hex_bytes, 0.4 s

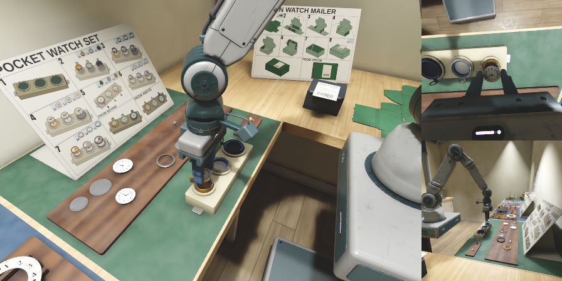R -8 383 359, -1 100 0, -46 0 -89, 36. Base. Camera 468, 1 64 77, 100 -2 0

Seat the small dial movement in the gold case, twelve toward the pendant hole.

80A7F9853800800800B41800800800
